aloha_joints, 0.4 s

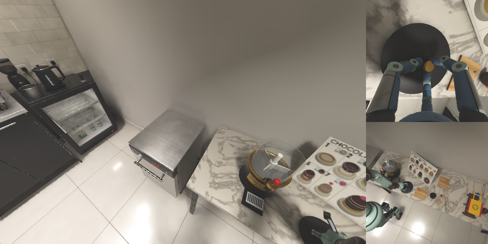R joints 28 33 131 0 -21 67, 390 -244 38, 40 -28 -87, -13 -96 25, 26, tips 0 -19 147, 20 11 147, -18 10 147. Torso joints 269. Base. Camera 44 253 744, 63 38 -68, 52 -86 0
[0.491, 0.583, 2.287, 0.002, -0.365, 1.177, 0.18, 0.000, -0.019, 0.147, 0.020, 0.011, 0.147, -0.018, 0.010, 0.147, 0.269, 0.000, 0.000, 0.000]

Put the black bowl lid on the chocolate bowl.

[0.491, 0.583, 2.287, 0.003, -0.366, 1.176, 0.05, 0.000, -0.003, 0.138, -0.004, -0.002, 0.133, 0.006, -0.003, 0.133, 0.269, 0.000, 0.000, 0.000]
